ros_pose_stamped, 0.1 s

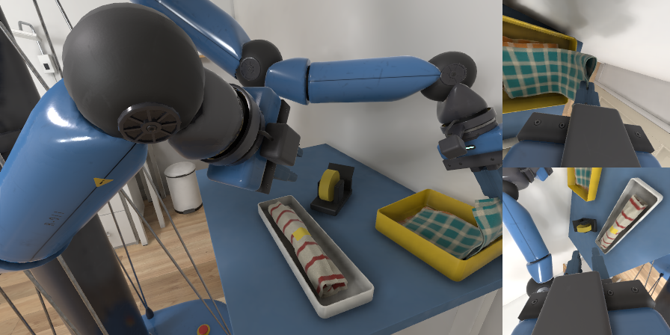R 438 -51 256, 28 76 -59, -20 -56 -81, 23. L 772 74 134, 44 -26 -86, 56 -67 49, 3. Base. Camera 479 -358 397, -26 87 -42, 97 24 -10
right_pose: {position: {x: 0.4381, y: -0.0509, z: 0.2562}, orientation: {x: -0.878, y: 0.155, z: -0.081, w: 0.445}}
right_gripper: {position: 0.0229}
left_pose: {position: {x: 0.7718, y: 0.0740, z: 0.1341}, orientation: {x: 0.899, y: 0.348, z: 0.163, w: 0.210}}
left_gripper: {position: 0.0027}
base: {forward: 0.0000, left: 0.0000, turn_left: 0.000}

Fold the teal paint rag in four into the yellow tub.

right_pose: {position: {x: 0.4383, y: -0.0507, z: 0.2561}, orientation: {x: -0.878, y: 0.155, z: -0.081, w: 0.445}}
left_pose: {position: {x: 0.7645, y: 0.0836, z: 0.1349}, orientation: {x: 0.891, y: 0.364, z: 0.168, w: 0.212}}
left_gripper: {position: 0.0002}
